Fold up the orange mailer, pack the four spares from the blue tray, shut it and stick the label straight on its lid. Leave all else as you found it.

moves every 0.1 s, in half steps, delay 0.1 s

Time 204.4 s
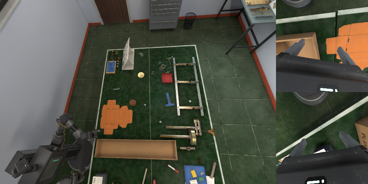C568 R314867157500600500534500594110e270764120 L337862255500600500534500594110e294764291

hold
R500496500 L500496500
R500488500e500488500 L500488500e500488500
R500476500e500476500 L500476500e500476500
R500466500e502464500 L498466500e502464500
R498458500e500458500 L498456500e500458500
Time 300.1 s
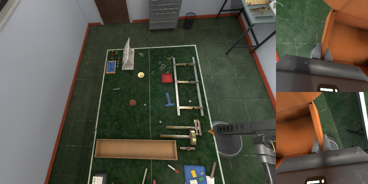C568 R752858131495598480402500522009e703760149 L803858120496598480402501522009e859764122

B506500499
hold
B500500496
B501500490
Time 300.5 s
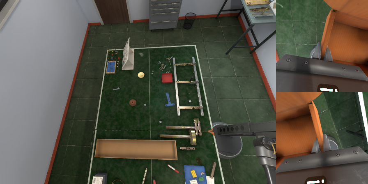C568 R751858130495598480403500523009e702760148 L803858118496598480403501523009e858764120

B502500481
B502500473
L496500498 B502500465
R496500502 B503500458
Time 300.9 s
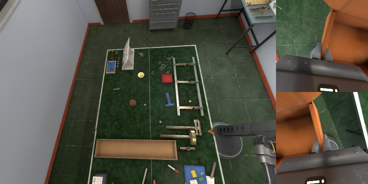C568 R745858132494598480404500528009e695760154 L795858117495598480404501528009e849764115

B504500451
B505500445
L498500500 B505500439
B505499433
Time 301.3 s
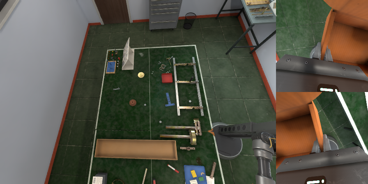C568 R728858139491598481409500542009e682760168 L776858117492598481409501542009e828764106

R498500502500500500500 B506499428
B506499425
B506499421
B506499417
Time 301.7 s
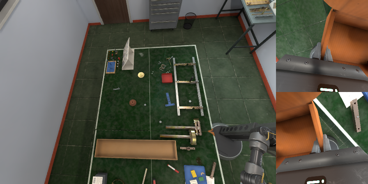C568 R707858152488598483420500560009e667760192 L749858120488598483420501560009e797764099

B507499414
L498498502 B507499414
B507499413
B507499413
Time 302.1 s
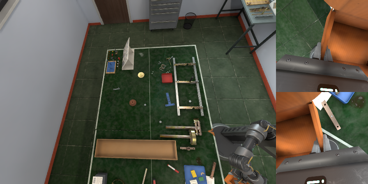C568 R686858173484598487437500578009e657760222 L719858132485598487437501578009e759764100

B507499414
B507499414
B507499418
B506499419
